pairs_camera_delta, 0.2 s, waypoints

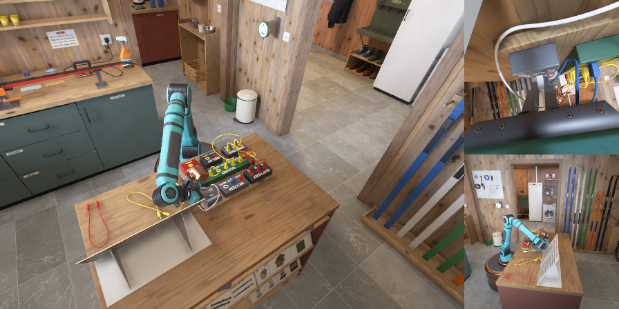R -106 169 1140, 72 2 69, -56 -57 60, 12. Base. Camera 979, 4 -74 -67

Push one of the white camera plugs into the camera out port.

position x=-1 y=+9 z=+8 rotation rx=-0.1 ry=-0.4 rz=+0.4 grip=-12 | base forward=+0 left=+0 turn_left=+0.0
